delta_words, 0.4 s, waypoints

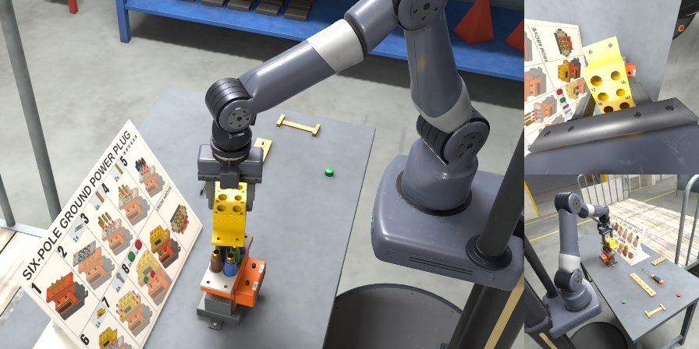R -22 849 847, 1 100 1, 100 -1 -3, 58. Base. Camera 1893, 3 68 74, 100 -4 0

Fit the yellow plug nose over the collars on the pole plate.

R left 1 down 11 near 43 cw 13 close 6 B500500500
